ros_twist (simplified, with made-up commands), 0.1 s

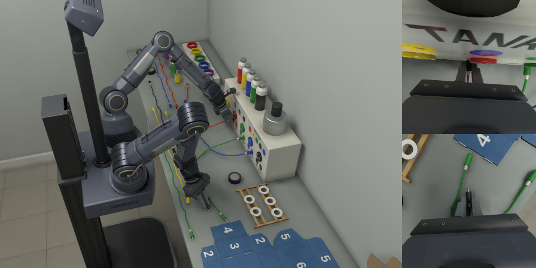R 344 -276 15, 27 -38 -88, -80 -59 0, 12. L 618 179 58, 47 0 -88, -1 -100 0, 12. Base. Camera 20 -1293 1301, 22 73 -65, 96 -29 0

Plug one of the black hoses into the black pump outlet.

right_twist: {linear: {x: 0.000, y: 0.000, z: 0.000}, angular: {x: 0.00, y: 0.00, z: 0.00}}
right_gripper: {position: 0.000}
left_twist: {linear: {x: 0.000, y: 0.000, z: 0.000}, angular: {x: 0.00, y: 0.00, z: 0.00}}
left_gripper: {position: 0.024}
cmd_vel: {linear: {x: 0.000, y: 0.000}, angular: {z: 0.00}}
